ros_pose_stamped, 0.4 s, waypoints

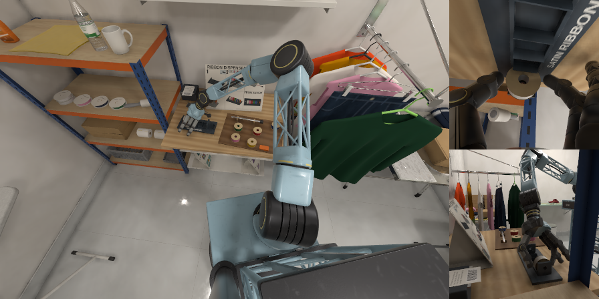R 800 305 47, 23 54 -81, -95 31 -6, 66, tips 0 -46 176, 30 104 172, 0 43 178, -30 104 172. Base. Camera 9 191 846, 53 -10 -84, -18 -98 0
pose: {position: {x: 0.7996, y: 0.3047, z: 0.0473}, orientation: {x: -0.568, y: 0.763, z: 0.157, w: 0.264}}
gripper: {position: 0.0658}
thumb: {thumb_x: 0.0000, thumb_y: -0.0461, thumb_z: 0.1756}
index: {index_x: 0.0303, index_y: 0.1039, index_z: 0.1720}
middle: {middle_x: 0.0000, middle_y: 0.0429, middle_z: 0.1776}
ring: {ring_x: -0.0303, ring_y: 0.1039, ring_z: 0.1720}
base: {forward: 0.0000, left: 0.0000, turn_left: 0.000}

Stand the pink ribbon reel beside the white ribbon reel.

pose: {position: {x: 0.7998, y: 0.3048, z: 0.0540}, orientation: {x: -0.568, y: 0.763, z: 0.157, w: 0.264}}
gripper: {position: 0.0725}
thumb: {thumb_x: 0.0000, thumb_y: -0.0493, thumb_z: 0.1756}
index: {index_x: 0.0303, index_y: 0.1234, index_z: 0.1578}
middle: {middle_x: 0.0000, middle_y: 0.0465, middle_z: 0.1776}
ring: {ring_x: -0.0303, ring_y: 0.1234, ring_z: 0.1578}
base: {forward: -0.0002, left: 0.0000, turn_left: 0.000}
